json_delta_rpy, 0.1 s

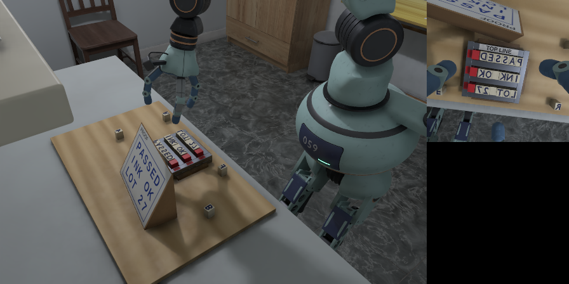R 400 -202 977, 26 0 -96, -34 -93 -9, 104, tips 0 -60 147, 52 29 147, -52 30 147. Base. Camera 723 435 1429, -45 -64 -62, -82 58 0

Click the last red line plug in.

{"done": true}
